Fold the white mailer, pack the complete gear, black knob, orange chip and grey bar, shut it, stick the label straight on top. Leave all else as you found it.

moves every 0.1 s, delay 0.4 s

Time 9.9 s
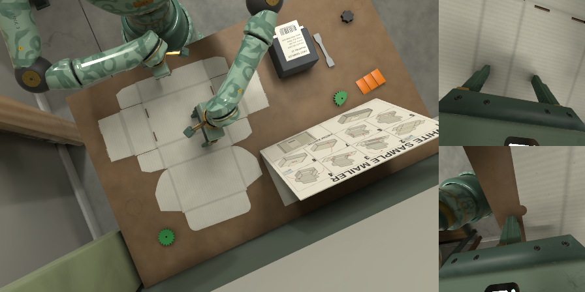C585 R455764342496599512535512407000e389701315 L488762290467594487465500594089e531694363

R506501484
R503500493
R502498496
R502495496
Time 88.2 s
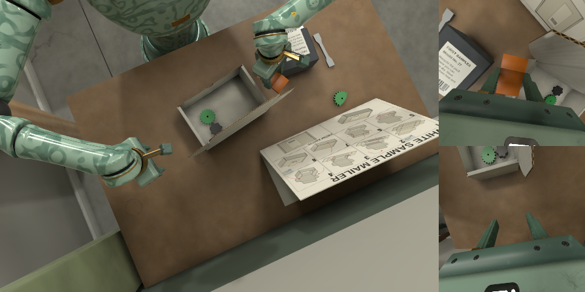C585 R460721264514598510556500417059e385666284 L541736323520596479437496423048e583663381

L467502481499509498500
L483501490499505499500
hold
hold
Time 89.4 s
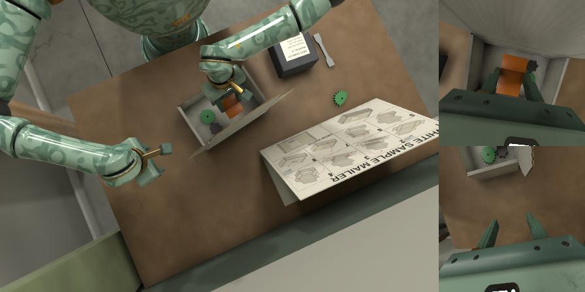C585 R460721264515598510556500417059e385666284 L512738306519594472417500444048e562667357

L499521501
L500511501
L500504501
hold
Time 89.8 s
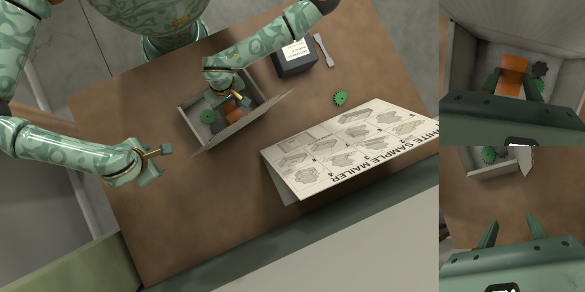C585 R460721264514598510556500417059e385666284 L513755306519594472417500444048e560679357

hold
L500499500500500500510
L500499500500500500509
hold
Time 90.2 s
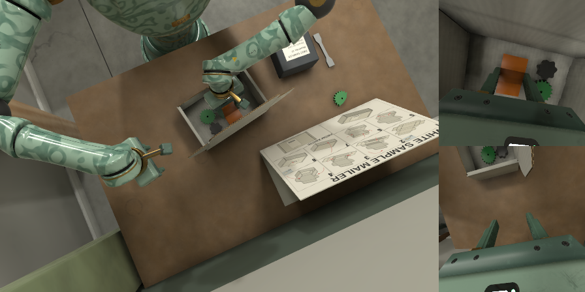C585 R460721264515598510556500417059e384666284 L512761306519594471417500445048e559683358

L500500501
L500499501
L500482500
L500460500
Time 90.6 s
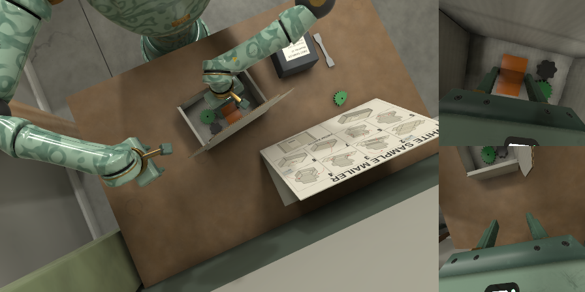C585 R460721264514598510556500417059e385666284 L512761306519594471417500445057e559683358

L502448501
L504449504
L517464514502500501500
L532482525
L541494532502501501500
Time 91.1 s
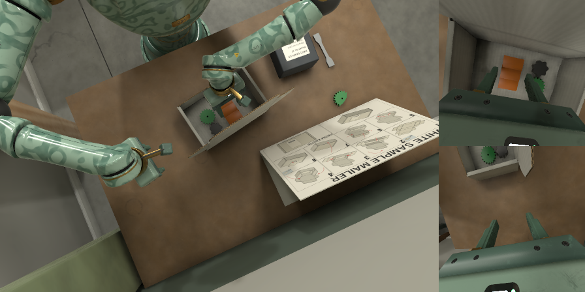C585 R460721264515598510556500417059e385666284 L512750306519594471417500445057e561678358

L543498534502501502500
L542499533502501502500
L542499533502501501500
L544500532503502501500
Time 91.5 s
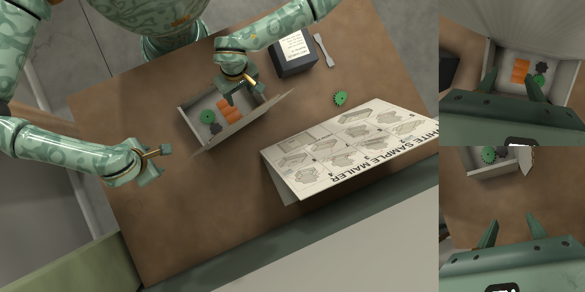C585 R460721264515598510556500417059e384666284 L522738313518594472416500445057e570667363

L545501530503502502500
L545502526502503503500
L546504524502504504500
L546505523502504504500
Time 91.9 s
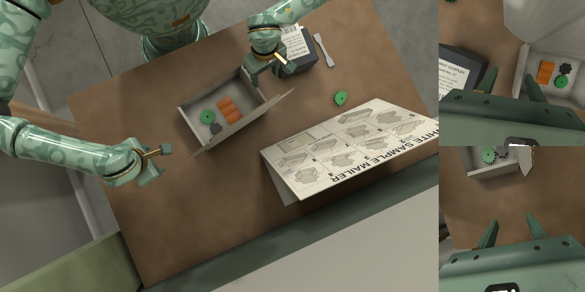C585 R460721264515598510556500417059e384666284 L540737327515595474415499447057e585666383

L547505523502504503500
L547504522502504503500
L547504522503504503500
L545506523503504503500
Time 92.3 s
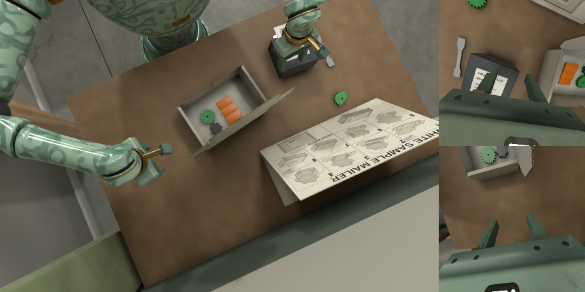C585 R460721264515598510556500417059e384666284 L560739338509597477413496451057e592666408

L543509524502504502500
L529518521502502498500
L510526517503499493500e500502502
L499520510503498494500e500503496
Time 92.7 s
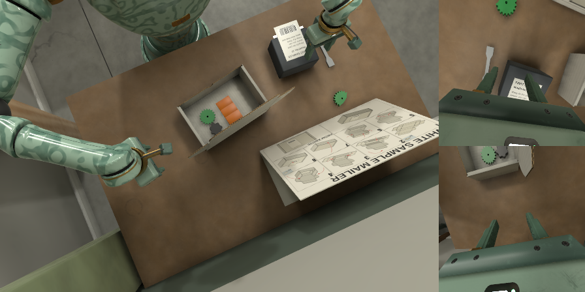C585 R460721264515598510556500417059e384666284 L580741348502598480410493456057e593666426

L498507503501499497500e500501498
hold
hold
L502515502500500500476
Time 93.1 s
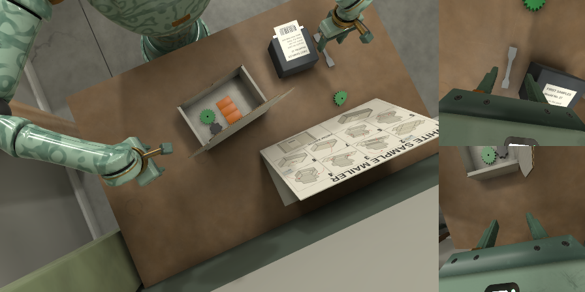C585 R460721264514598510556500417059e384666284 L589749357506598484410498457057e592666432

L503531503
L502531503
L501521502
L500511501
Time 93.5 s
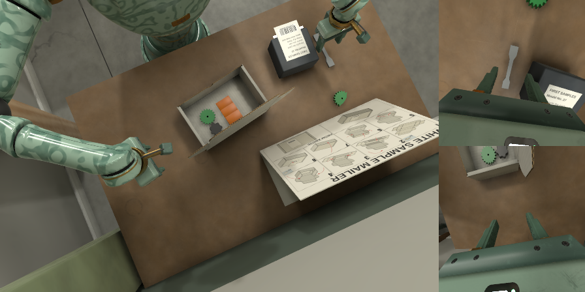C585 R460721264514598510556500417059e385666284 L589750357507598484410500457055e592667432

hold
hold
hold
L500499500500500500466
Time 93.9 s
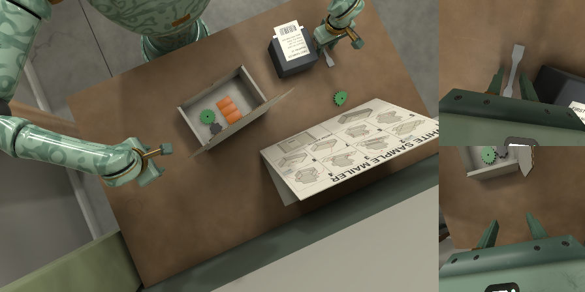C585 R460721264514598510556500417059e385666284 L590762358507599484410500457033e592671429

hold
hold
hold
L500494501
L500483501
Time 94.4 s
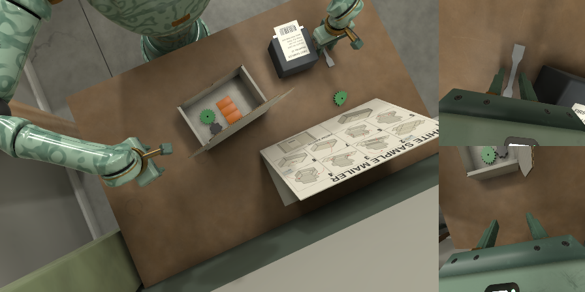C585 R460721264514598510556500417059e385666284 L590763358507598484410500457016e592671429

L502471505499498501500
L505462512497495504500
L498461510497494505500
L482466499498494504500
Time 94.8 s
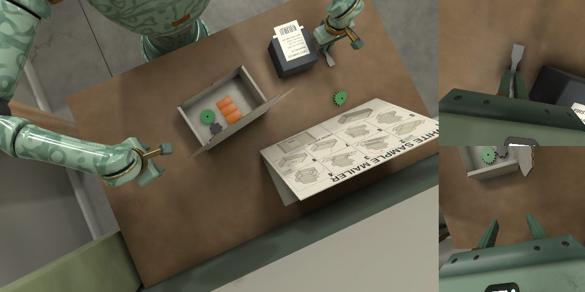C585 R460721264514598510556500417059e385666284 L590762358507598484410500457009e592671429

L467476486499495502500
L459487477501497500500
L456493473502499499500e507500459
L456495472502500498500e506499454
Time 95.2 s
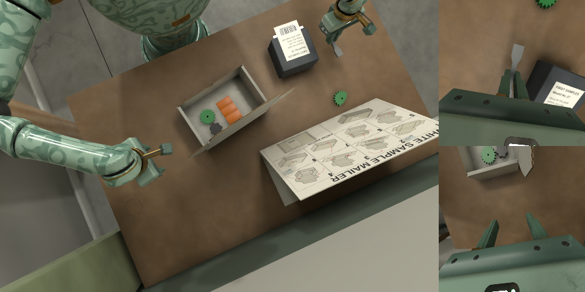C585 R460721264515598510556500417059e385666284 L591747361504598481413495452009e590666439

L456495472e502499450
L455495472501500499500
L456495473501499499500
L456495472501499499500
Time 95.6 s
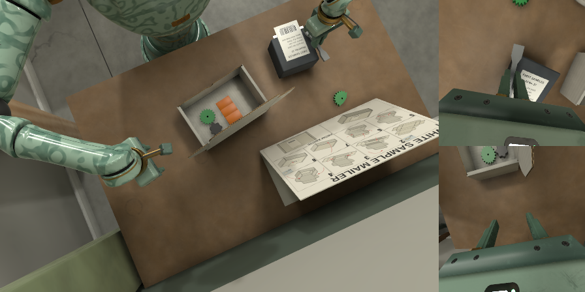C585 R460721264514598510556500417059e385666284 L575740352505598482415494447009e592665429

L457497471501500499500
L457498469501500499500
L459499468500499499500
L459501467
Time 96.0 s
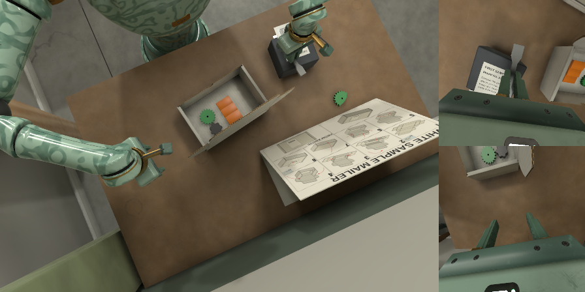C585 R460721264514598510556500417059e385666284 L556738340507598484415497447009e592665407

L462502468500499500500
L466502471500499500500
L475501479499499500500
L488500490
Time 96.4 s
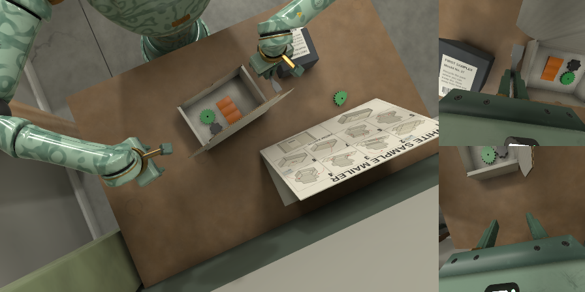C585 R460721264514598510556500417059e385666284 L538738327509599486416500446009e584664383

hold
hold
hold
hold
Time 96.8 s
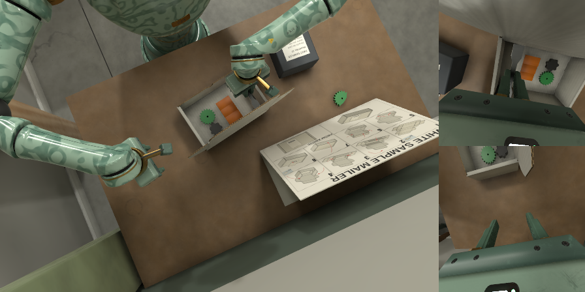C585 R460721264514598510556500417059e385666284 L524739315510599486417500445009e573665366

hold
R500499500 L501500499 B499500501
R500499498 L502500497 B497499502
R501499497500501500500 L502499496500501500500 B495498503
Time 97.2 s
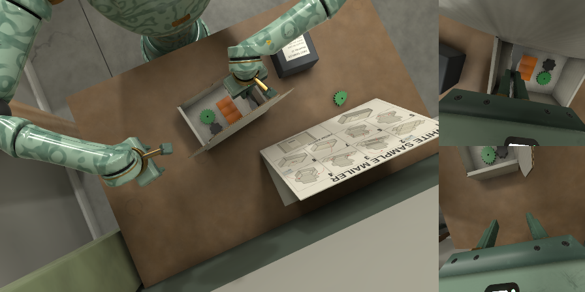C585 R460721264514598510556500417059e385666284 L523739314510598485417500445009e573665366

R501499496 L502499494 B493497505
R501500495500501500500 L503499492500501500500 B492496507
R501500494500502500500 L504499490500502500500 B490496508
R501500492 L505500488500502500500 B489495508
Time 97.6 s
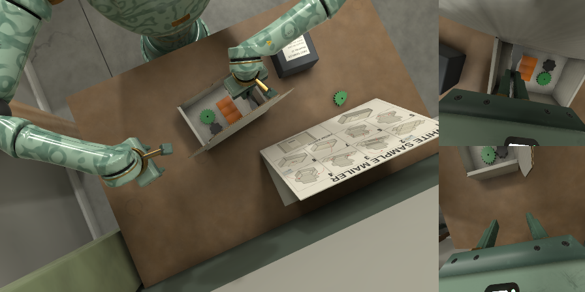C585 R460721264514598510556500417059e385666284 L524739314509598485417500444009e572665367

R502499492499502500500 L505500488500502500500 B487495509
R502499492499502500500 L505499487499502500500 B486494510
R502499491500502500500 L506499486499502500500 B486494511
R502499490500502500500 L506499486499502500500 B486494512
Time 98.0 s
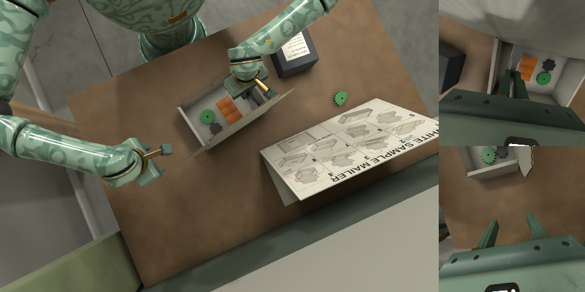C585 R460721264514598510556501417059e385666284 L524738314509599486417500445009e569666370

R502500489500502500500 L506500485500502500500 B485494512
R503500491500502500500 L506500485500502500500 B485493511
R502499492500503500500 L505499486500502499500 B485494510
R501499491 L505499487499502499500 B486494510
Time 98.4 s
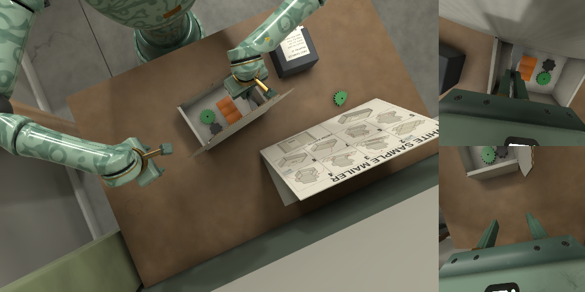C585 R460721264514598510556500417059e385666285 L523739314509598485417500445009e564667376

R502500491499502500500 L505499488499502500500 B488495510
R503500493 L505499489500502500500 B489495509
R502500494500502500500 L505500490500502500500 B490496507
R501499495 L503500492 B492496506
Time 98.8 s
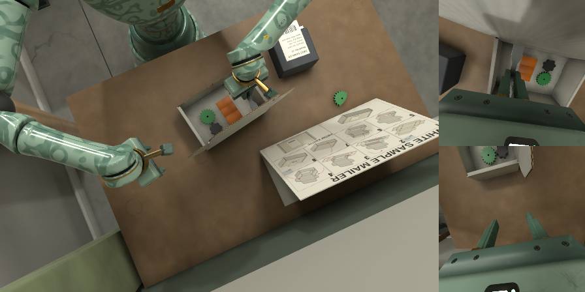C585 R460721264514598510556501417059e386666287 L523739314510599486417500444009e556668381

R500499496 L502499494 B493497505
R501499497 L502499495500501500500 B495498504
hold
hold
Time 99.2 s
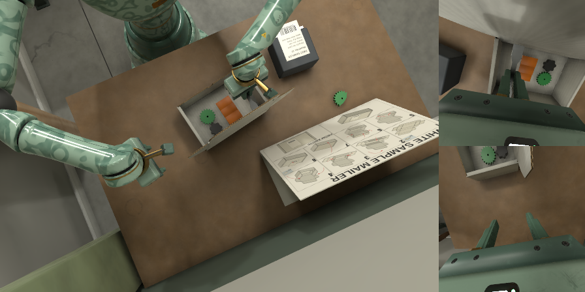C585 R460721264514598510556500417059e387666288 L524739314510599486417500445009e551669385

L500500500
R500500500
hold
hold
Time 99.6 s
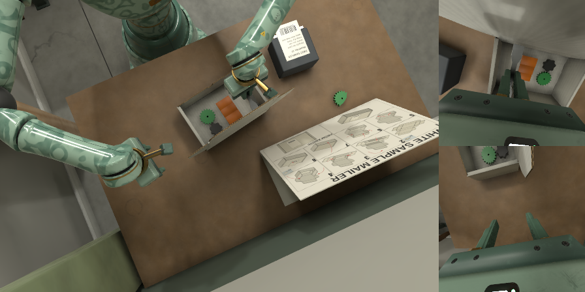C585 R460721264514598510557500418059e387666288 L524738314510598486417500445009e548669386

hold
L498521501
L496542501
L496547501
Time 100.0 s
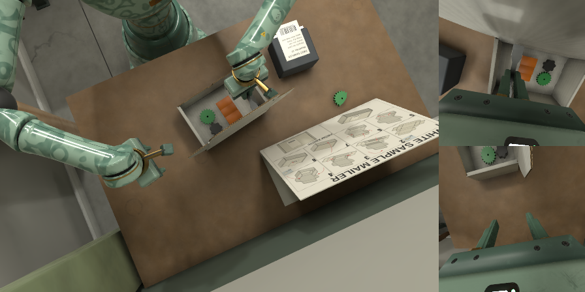C585 R460721264514598510557500418059e387666288 L524738314510598486417500445009e548669386

L499539500
L500530501
L500520501
L500510501
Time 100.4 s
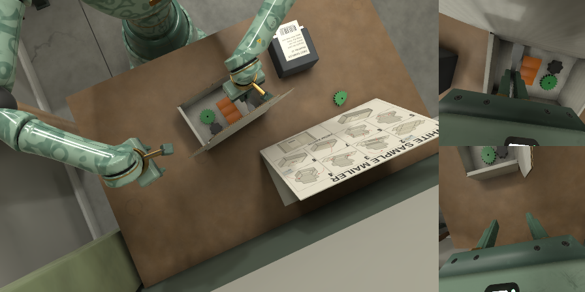C585 R460721264514598510557500418059e387666288 L523750314509599486417500445009e546675386

hold
hold
hold
hold
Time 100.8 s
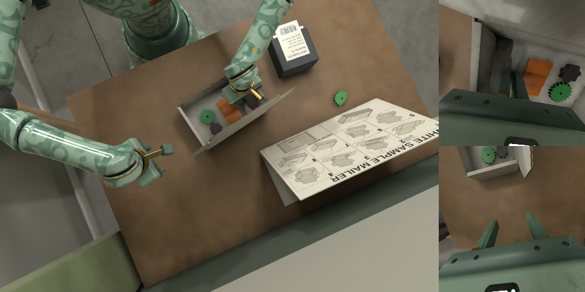C585 R460721264514598510557500418059e387666288 L523761314510599486417500445009e543683385

R500499500500500500481 L499500500500499500510
L499500500500499500509
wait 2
L500487500
L500467500
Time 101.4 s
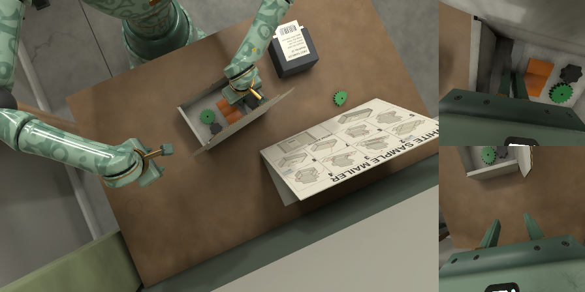C585 R460721264514598510557500418040e387666288 L522762314510598486417500444019e543684385

L501452501
L501448502
L503451509501502501500
L509457522503506503500
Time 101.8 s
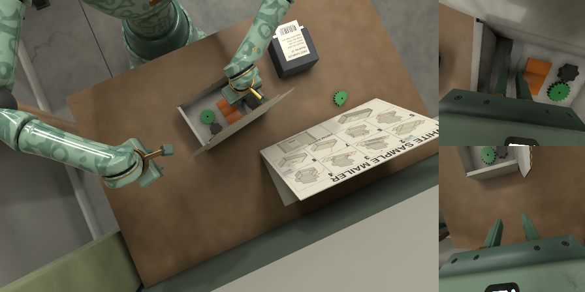C585 R460721264514598510557500418040e387666288 L522758314510598486417500444018e543683385

R500500501 L513459525504513504500
L514456517504523504500
L512452506504532502500
L510450496504539501500
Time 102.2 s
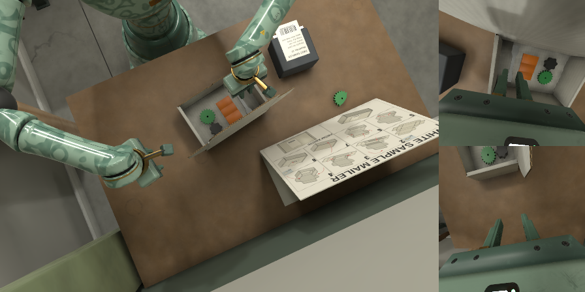C585 R460721264514598510557500418040e387666288 L523737316508599486416499446018e549671387

L509450490504542501500
L508450488503542501500
R509494501500500499500 L508451486503542500500
R524486502501500498500 L508453484503543500500
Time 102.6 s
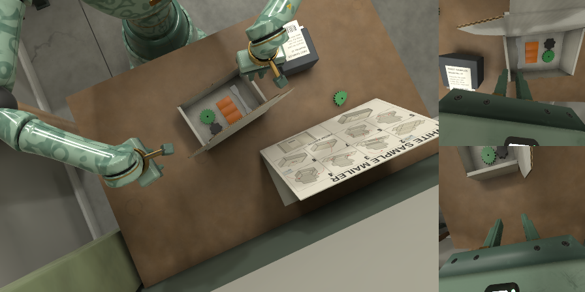C585 R461721264514598510557500418040e387666288 L529718322500599490402498480018e556662395

R535480503502500497500 L506457477502542499500
R538479504503501496500 L503464469501539498500
R535481503503501496500 L498479466500530497500
R528484502 L493495467499518496500
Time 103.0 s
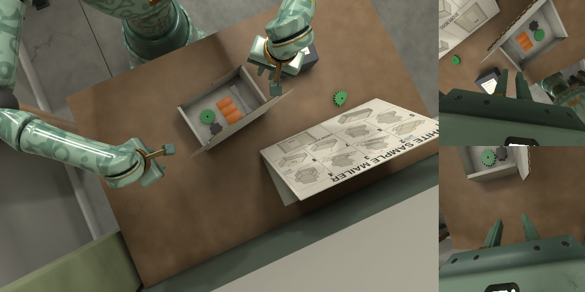C585 R463720264515598510557500418040e388666288 L533697316495600497409497541018e551654390

R521488502501500498500 L493504474499509495500
R511493502 L496504486
hold
R500499501
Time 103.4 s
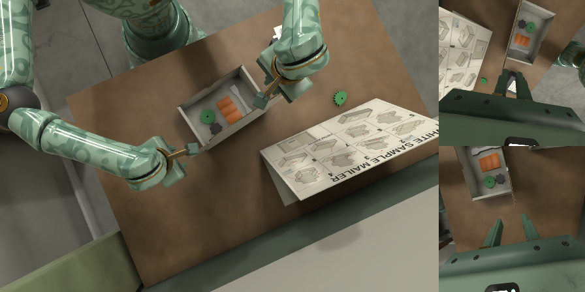C585 R478712265520597514556501417040e401663288 L533685304496600502441496580018e534647375

hold
hold
hold
hold
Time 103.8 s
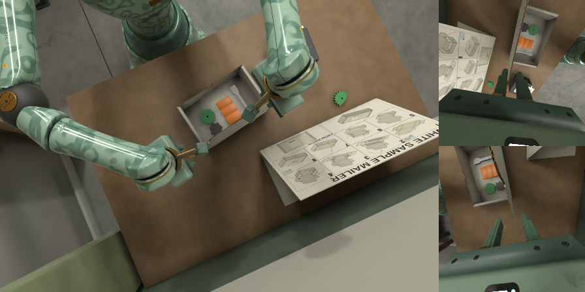C585 R483709265521597515556501417040e406662288 L532686298499600501445499583018e518646367

R499499501
hold
hold
R503511502500500500496 L502517501500499501518
R507522504501499500500 L503533502501499501500
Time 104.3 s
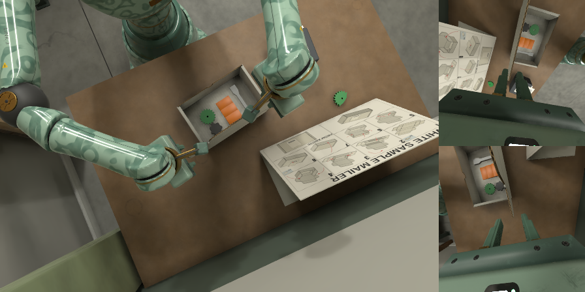C585 R483709265521597515556501417040e406662288 L532686298500600501444499583018e519646368

R509525505501499501500 L503537502
R508519504 L501528501
R502511502 L499515501
R500503502
hold
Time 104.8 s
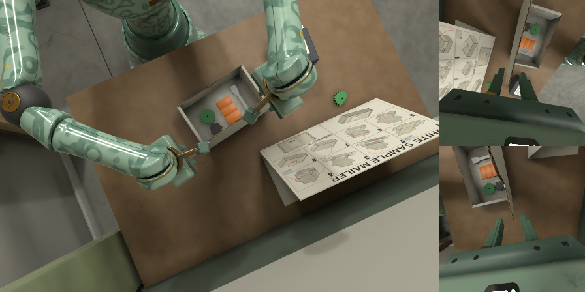C585 R484714266521597516556501417036e407665289 L532693299499600502444498583036e523651368

hold
hold
hold
L500499501
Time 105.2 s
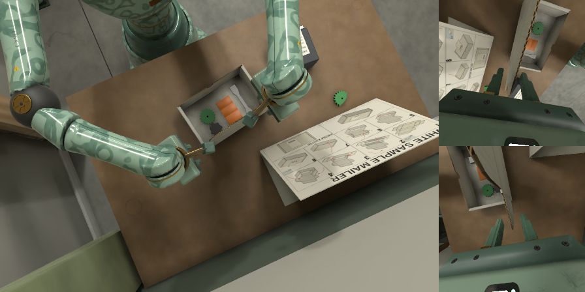C585 R486719267520597516556502417036e409667289 L533701299499600502444498583036e526655369

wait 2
R500499500
hold
R500499501
R500499501500500500464 L500499501500500500464
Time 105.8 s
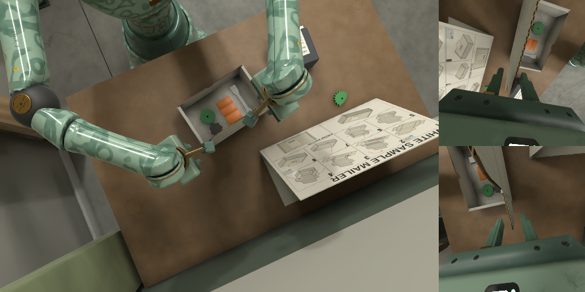C585 R486719267520597516556502417036e409667289 L533701299499600502444498583036e526655369

hold
hold
hold
L500500501497500498500
L499500502492499494500
